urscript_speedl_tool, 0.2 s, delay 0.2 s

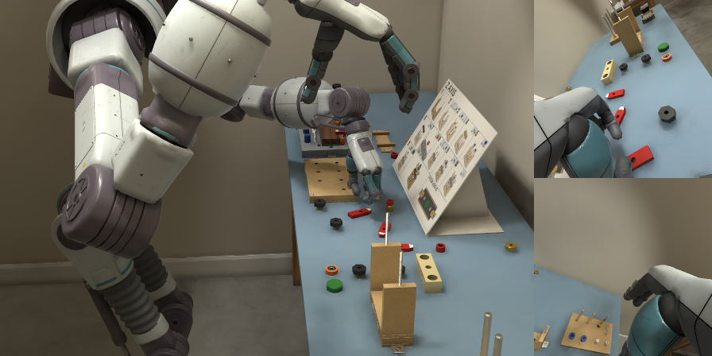R 119 344 1015, 1 100 1, 97 -1 -24, 119, tips 21 -14 152, 30 130 154, 6 130 155. L 216 849 1673, -1 100 0, -41 -1 91, 17, tips 24 -32 134, 25 -84 135, 9 -55 93. Base. Camera 1696, -1 42 91, 100 3 0

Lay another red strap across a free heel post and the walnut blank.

speedl(in_tool([0.000, 0.000, 0.000, 0.00, 0.00, 0.00]), a=5) # right
rq_move(0) # right
set_thumb([0.000, 0.000, 0.000]) # right
set_index([0.000, 0.000, 0.000]) # right
set_middle([0.000, 0.000, 0.000]) # right
speedl(in_tool([0.003, 0.001, 0.094, 0.00, 0.00, 0.00]), a=5) # left
rq_move(220) # left
set_thumb([0.000, 0.000, 0.000]) # left
set_index([0.000, 0.000, 0.000]) # left
set_middle([0.000, 0.000, 0.000]) # left
set_base([0.000, 0.000, 0.00])
